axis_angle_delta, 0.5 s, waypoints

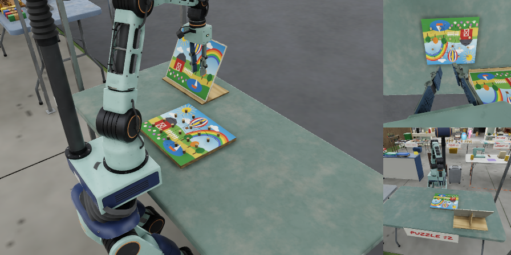R 482 200 320, 0 0 -100, -23 97 0, 34. Base. Camera -312 -888 1019, 46 66 -59, 81 -59 -3

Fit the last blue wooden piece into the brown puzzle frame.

done
